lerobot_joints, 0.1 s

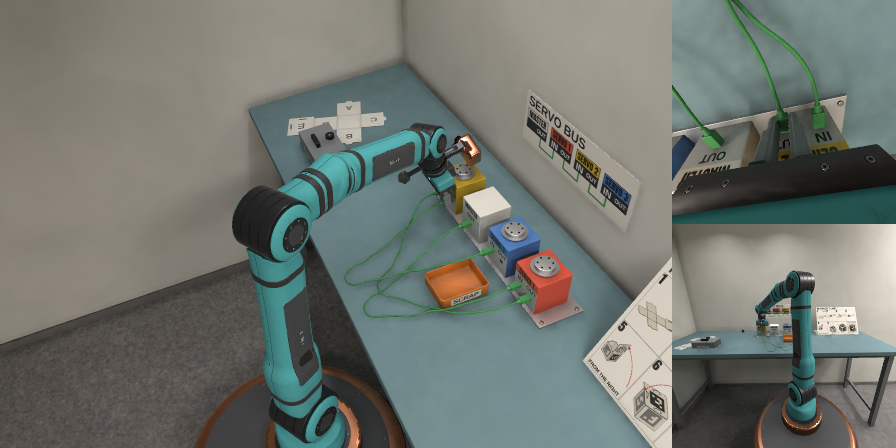R joints -26 0 111 -9 57 36, 634 248 859, 25 -2 -97, 10 100 0, 14. Base. Camera -64 -803 2000, 24 68 -69, 89 -44 -12
{"j1.pos": -26.0, "j2.pos": 0.2, "j3.pos": 111.1, "j4.pos": -8.8, "j5.pos": 56.7, "j6.pos": 35.8, "grip.pos": 13, "forward.pos": 0.0, "left.pos": 0.0, "turn_left.pos": 0.0}

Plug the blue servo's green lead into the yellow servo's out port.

{"j1.pos": -25.6, "j2.pos": 0.6, "j3.pos": 110.6, "j4.pos": -9.1, "j5.pos": 56.1, "j6.pos": 35.6, "grip.pos": 0, "forward.pos": 0.1, "left.pos": 0.0, "turn_left.pos": 0.0}
